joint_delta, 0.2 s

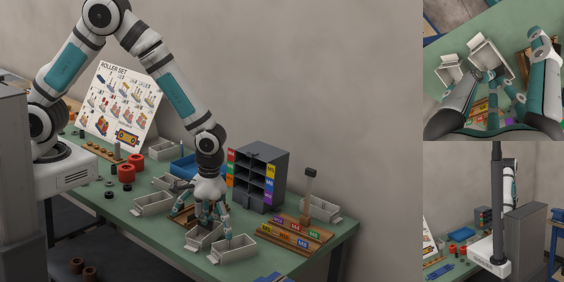R joints 58 27 116 7 38 -74, 320 -384 70, 5 6 -100, 98 19 6, 0, tips 0 -7 145, 90 -29 145, 6 7 147, -6 6 147, -90 -29 145. Torso joints 710. Base. Camera -656 -1261 852, 69 61 -38, 68 -73 4

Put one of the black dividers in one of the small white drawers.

R498493512497479503500t500512492i500500500m490488490r510488490l500500500
